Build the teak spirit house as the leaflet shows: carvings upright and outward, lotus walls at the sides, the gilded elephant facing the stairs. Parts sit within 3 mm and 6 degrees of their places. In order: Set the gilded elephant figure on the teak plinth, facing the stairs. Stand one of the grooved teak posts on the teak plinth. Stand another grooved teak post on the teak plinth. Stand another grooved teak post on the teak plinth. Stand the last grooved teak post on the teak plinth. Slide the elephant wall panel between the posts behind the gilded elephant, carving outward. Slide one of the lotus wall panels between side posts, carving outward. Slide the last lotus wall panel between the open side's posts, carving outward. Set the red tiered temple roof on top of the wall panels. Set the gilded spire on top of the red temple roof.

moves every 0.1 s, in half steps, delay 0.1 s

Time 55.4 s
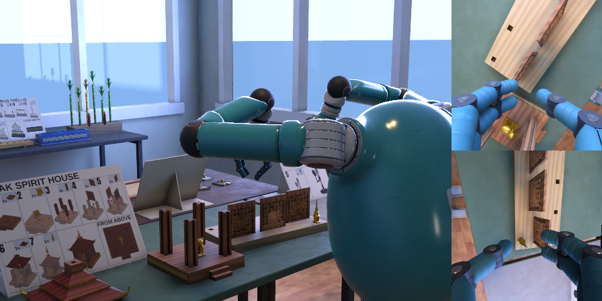C511 R570591706471594519442467575035t500474646i512526646m488525646e646554735 L520602689489598519586518453023t500521645i512481646m488481646e481563617

R580482564510502493500 L563530578480540497500e566500589
R582484563509502492500 L565532577482540496500
R580482564507502490500 L558534569486536494500
R580482564507502490500 L549536558489530494500
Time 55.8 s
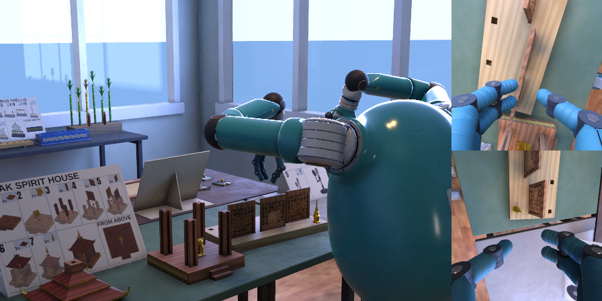C511 R588587721476594526442465573035t500474646i512526646m488525646e669549731 L535608706497600506568507427023t500521645i512481646m488481646e496562638

R580482564507502490500 L535536544490524496500
R582482563509502492500 L524534530494516497500
R582482563509502492500 L511524514499508499500
R580482564507502490500 L503510503
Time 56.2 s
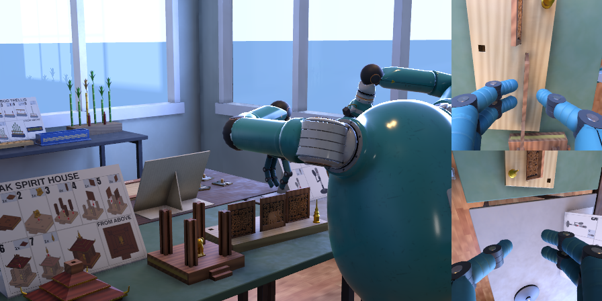C511 R606583735482593531440465572035t500474646i512526646m488525646e688543721 L542616714500600499556499417023t500521645i512481646m488481646e508564648

R572482558506502492500 L500502500
R565486551506502492500
R552488541506502494500
R539492531504502496500
